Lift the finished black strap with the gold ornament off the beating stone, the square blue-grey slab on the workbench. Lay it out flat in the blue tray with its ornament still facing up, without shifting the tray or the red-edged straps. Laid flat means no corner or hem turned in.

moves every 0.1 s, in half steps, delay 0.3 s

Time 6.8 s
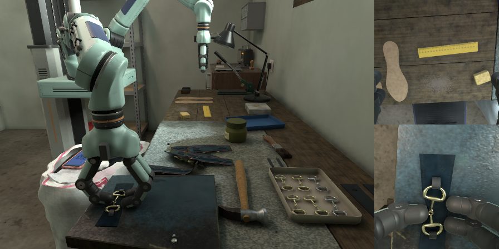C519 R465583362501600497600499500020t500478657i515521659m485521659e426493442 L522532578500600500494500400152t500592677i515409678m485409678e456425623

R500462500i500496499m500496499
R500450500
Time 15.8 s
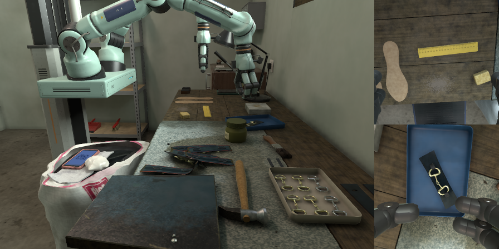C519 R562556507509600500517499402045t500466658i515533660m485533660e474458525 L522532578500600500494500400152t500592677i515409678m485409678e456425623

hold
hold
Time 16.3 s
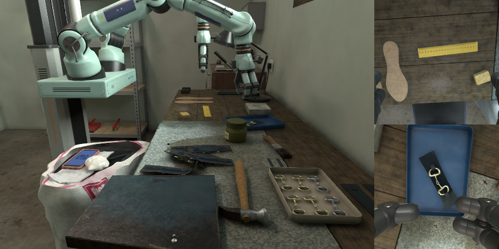C519 R562556507509600500517499402045t500466658i515533660m485533660e474459525 L522532578500600500494500400152t500592677i515409678m485409678e456425623

done
